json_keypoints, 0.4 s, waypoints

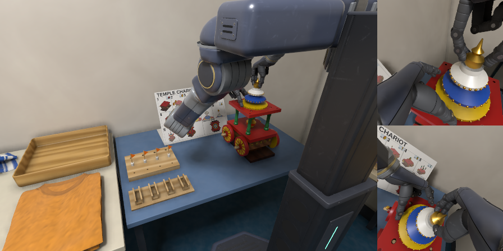R 413 -168 319, 0 0 -100, 98 -18 0, 22, tips 11 26 124, 24 63 125, 6 63 125, -10 42 57, -22 41 51. L 453 -135 225, -42 -49 -76, -69 72 -8, 96, tips 17 10 123, 24 -104 125, 7 -106 126, -10 -40 66, -22 -39 60. Base. Camera -343 458 625, 82 -30 -49, -35 -94 -2
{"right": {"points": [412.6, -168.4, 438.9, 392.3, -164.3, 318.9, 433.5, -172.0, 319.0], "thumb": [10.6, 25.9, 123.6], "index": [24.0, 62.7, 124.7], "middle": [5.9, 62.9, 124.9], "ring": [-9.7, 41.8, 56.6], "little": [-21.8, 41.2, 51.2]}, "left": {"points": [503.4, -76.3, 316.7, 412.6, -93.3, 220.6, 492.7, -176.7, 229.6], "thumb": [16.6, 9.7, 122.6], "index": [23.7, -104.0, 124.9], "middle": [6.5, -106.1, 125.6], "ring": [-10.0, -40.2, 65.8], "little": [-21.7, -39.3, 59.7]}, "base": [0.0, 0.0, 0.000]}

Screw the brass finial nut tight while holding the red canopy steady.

{"right": {"points": [412.9, -168.1, 439.1, 400.5, -163.7, 319.1, 425.8, -171.8, 319.2], "thumb": [20.6, 55.2, 113.5], "index": [21.6, 50.3, 120.0], "middle": [5.7, 48.3, 118.4], "ring": [-10.7, 42.7, 55.6], "little": [-21.3, 40.8, 51.5]}, "left": {"points": [503.3, -77.8, 310.0, 411.5, -93.2, 214.5, 491.6, -176.8, 221.5], "thumb": [13.9, 7.7, 122.6], "index": [23.8, -105.5, 123.5], "middle": [3.0, -105.1, 126.0], "ring": [-10.0, -40.2, 65.5], "little": [-21.6, -38.7, 59.9]}, "base": [0.1, 0.0, 0.000]}
